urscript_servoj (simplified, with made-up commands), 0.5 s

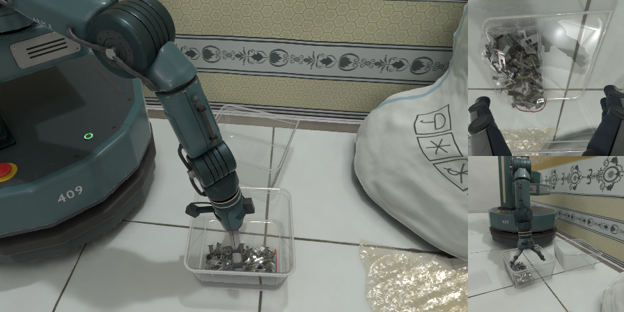R joints 99 -40 95 66 39 7 -146, 249 -463 58, 18 -16 -97, 66 75 0, 106, tips 0 -83 110, 10 81 111, -10 81 111. Torso joints 122. Camera -22 -794 710, 43 57 -70, 79 -61 -1
servoj([1.7353, -0.7004, 1.6658, 1.1508, 0.6723, 0.1199, -2.5458])
rq_move(0)
set_thumb([0.000, -0.083, 0.110])
set_index([0.010, 0.081, 0.111])
set_middle([-0.010, 0.081, 0.111])
set_torso([0.122])

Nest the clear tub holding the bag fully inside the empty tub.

servoj([1.7435, -0.7133, 1.6505, 1.1672, 0.6746, 0.1179, -2.5443])
set_thumb([0.000, -0.094, 0.100])
set_index([0.010, 0.094, 0.101])
set_middle([-0.010, 0.092, 0.103])
